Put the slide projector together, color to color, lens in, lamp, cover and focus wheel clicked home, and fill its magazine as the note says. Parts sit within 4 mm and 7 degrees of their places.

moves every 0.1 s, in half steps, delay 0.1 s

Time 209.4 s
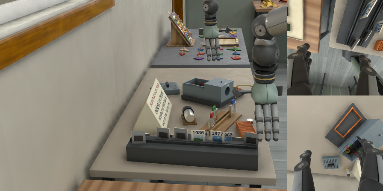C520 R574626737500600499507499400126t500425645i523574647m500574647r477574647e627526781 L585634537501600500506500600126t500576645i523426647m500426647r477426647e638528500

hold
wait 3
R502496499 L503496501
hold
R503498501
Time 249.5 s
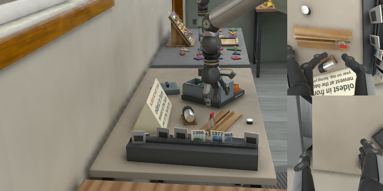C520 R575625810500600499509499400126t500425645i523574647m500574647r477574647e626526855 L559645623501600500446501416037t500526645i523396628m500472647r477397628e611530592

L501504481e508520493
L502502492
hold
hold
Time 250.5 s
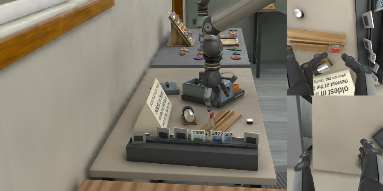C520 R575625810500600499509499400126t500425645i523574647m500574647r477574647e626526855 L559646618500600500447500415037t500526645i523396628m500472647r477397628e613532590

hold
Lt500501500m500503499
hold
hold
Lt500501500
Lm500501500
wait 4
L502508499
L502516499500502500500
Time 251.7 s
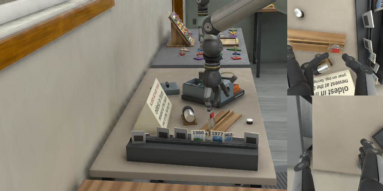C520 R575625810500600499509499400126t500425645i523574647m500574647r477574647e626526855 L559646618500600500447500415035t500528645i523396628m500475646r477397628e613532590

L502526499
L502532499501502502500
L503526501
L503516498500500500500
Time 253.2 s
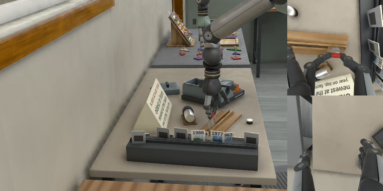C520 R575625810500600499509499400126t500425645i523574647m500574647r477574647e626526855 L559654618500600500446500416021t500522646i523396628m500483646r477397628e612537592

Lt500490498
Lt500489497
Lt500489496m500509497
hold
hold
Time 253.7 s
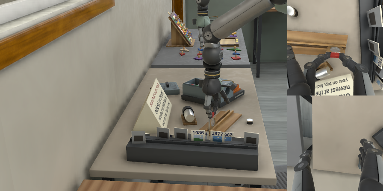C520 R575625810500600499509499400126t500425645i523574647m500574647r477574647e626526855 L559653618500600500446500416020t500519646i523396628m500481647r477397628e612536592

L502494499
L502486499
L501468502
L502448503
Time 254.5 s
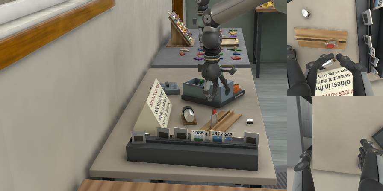C520 R575625810500600499509499400126t500425645i523574647m500574647r477574647e626526855 L558638622500600501445501416003t500511643i523396628m500491644r477397628e614530590

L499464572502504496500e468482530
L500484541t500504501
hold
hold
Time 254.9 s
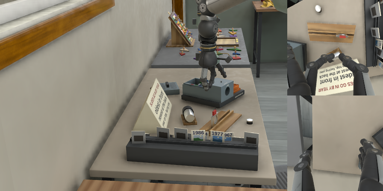C520 R574626810500600499509499400126t500425645i523574647m500574647r477574647e626525854 L558631634502600501444502417010t500519645i523396628m500491644r477397628e609525594

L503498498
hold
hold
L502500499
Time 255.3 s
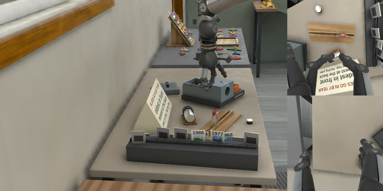C520 R575625810500600499509499400126t500425645i523574647m500574647r477574647e626525854 L558631634502600502444503417011t500519645i523396628m500491644r477397628e609525594

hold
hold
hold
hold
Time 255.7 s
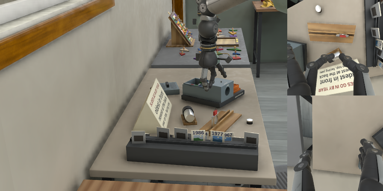C520 R575625810500600499509499400126t500425645i523574647m500574647r477574647e626525854 L558631634502600502444503417011t500519645i523396628m500491644r477397628e609525594

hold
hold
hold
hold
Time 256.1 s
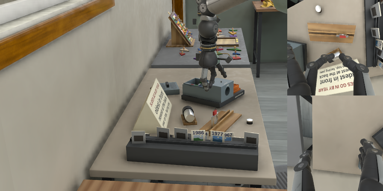C520 R575625810500600499509499400126t500425645i523574647m500574647r477574647e626525854 L558631634502600502444503417011t500519645i523396628m500491644r477397628e609525594

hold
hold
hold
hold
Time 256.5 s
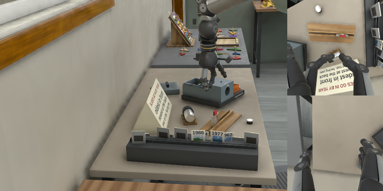C520 R575625810500600499509499400126t500425645i523574647m500574647r477574647e626525854 L558631634502600502444503417011t500519645i523396628m500491644r477397628e609525594

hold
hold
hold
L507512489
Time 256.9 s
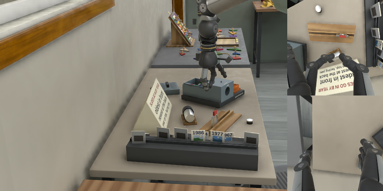C520 R575625810500600499509499400126t500425645i523574647m500574647r477574647e626525854 L558631634502600502444503417011t500519645i523396628m500491644r477397628e609525594

L511530475498498501500
L518552460
L521564451498496504500
L518554460
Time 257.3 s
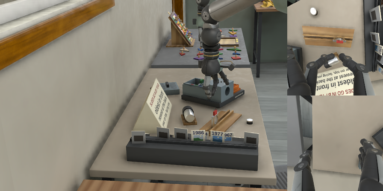C520 R575625810500600499509499400126t500425645i523574647m500574647r477574647e626525854 L561640628502600501445502417011t500519645i523396628m500491644r477397628e611529592

L512532477
L505512493
L503502498
hold
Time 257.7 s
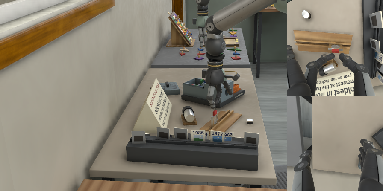C520 R575625810500600499509499400126t500425645i523574647m500574647r477574647e626525854 L562646623501600500446501416011t500519645i523396628m500491644r477397628e613533590

hold
Lt500505500m500495503
Lt500508500m500490502
hold
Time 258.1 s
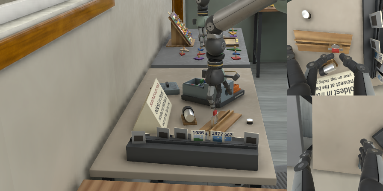C520 R575625810500600499509499400126t500425645i523574647m500574647r477574647e626525854 L562646623500600500446500416015t500521645i523396628m500489645r477397628e614533590

Lm500492501
Lm500492501
hold
hold
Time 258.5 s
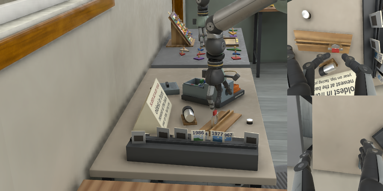C520 R575625810500600499509499400126t500425645i523574647m500574647r477574647e626525854 L562646623500600500446500416031t500527645i523396628m500478647r477397628e614533590

hold
hold
L503506501
L503516501
L502528499
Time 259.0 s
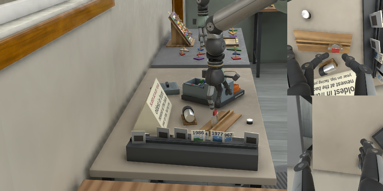C520 R575625810500600499509499400126t500425645i523574647m500574647r477574647e626525854 L562647623500600500446500416034t500527645i523396628m500476647r477397628e613533590

L502532499
L504526500
L503514501
hold
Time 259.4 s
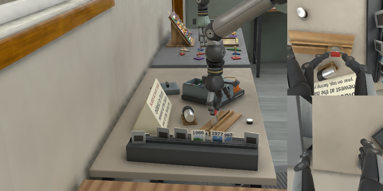C520 R574625810500600499509499400126t500425645i523574647m500574647r477574647e626525854 L562653623501600500446501416034t500527645i523396628m500476647r477397628e612537591

L502500499
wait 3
Lt500492499m500507500
Lt500492500m500510499
Lm500510498
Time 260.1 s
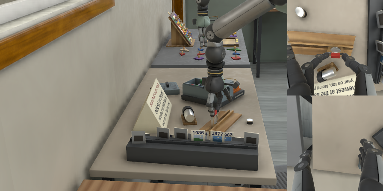C520 R575625810500600499509499400126t500425645i523574647m500574647r477574647e626525854 L562654623500600500446501416031t500526645i523396628m500477647r477397628e612537591

Lm500510497
Lt500495500m500512496
Lt500493499
Lt500490497
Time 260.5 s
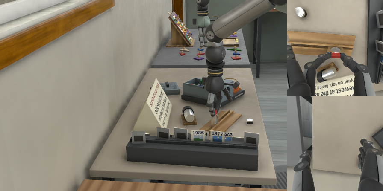C520 R575625810500600499509499400126t500425645i523574647m500574647r477574647e626525854 L562654624500600500446500416021t500522646i523396628m500484646r477397628e612537591

Lt500488496
Lt500487494
Lt500487494
hold
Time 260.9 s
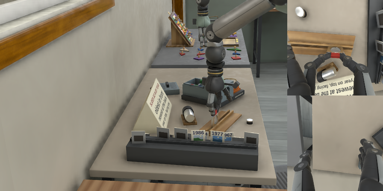C520 R575625810500600499509499400126t500425645i523574647m500574647r477574647e626525854 L562654623500600500446500416020t500520645i523396628m500483647r477397628e612537591

hold
L502490499
L502478499e498482501
L503454501
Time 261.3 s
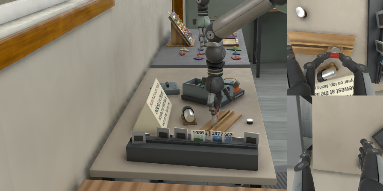C520 R575625810500600499509499400126t500425645i523574647m500574647r477574647e626525854 L562653623501600500446501416020t500518644i523396628m500481647r477397628e612537591

L502430503
L501414513500502500500
L499410531
L499430558502502499500
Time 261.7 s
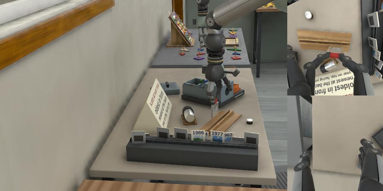C520 R575625810500600499509499400126t500425645i523574647m500574647r477574647e626524854 L562639625500600500445500416020t500518644i523396628m500480647r477397628e615529589

L494450586503504498500e463476535
L493470608504506495500e444484555
L491480621504506495500
L491484625504506495500
